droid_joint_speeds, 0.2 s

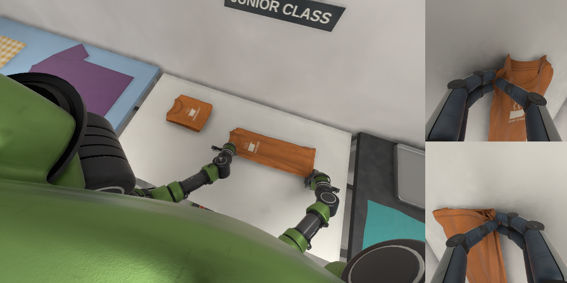R joints 32 -14 92 57 -34 111, 457 -361 23, 37 0 -93, -93 -1 -37, 0, tips 0 -6 141, 12 7 144, -12 6 144. L joints -36 -15 92 -60 -37 -106, 444 67 23, 37 0 -93, 93 1 37, 0, tips 0 7 142, 12 -9 145, -12 -9 144. Torso joints 748. Base. Camera 87 22 930, 38 16 -91, 38 -93 0

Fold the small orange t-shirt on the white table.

[0.02, -0.03, 0.04, 0.00, -0.03, 0.00, 1.00, 0.000, -0.047, 0.031, 0.000, 0.042, 0.021, 0.000, 0.041, 0.022, -0.02, -0.02, 0.03, 0.01, -0.02, -0.01, 1.00, 0.000, 0.053, 0.032, 0.000, -0.045, 0.020, 0.000, -0.042, 0.019, 0.000, 0.000, 0.000, 0.00]
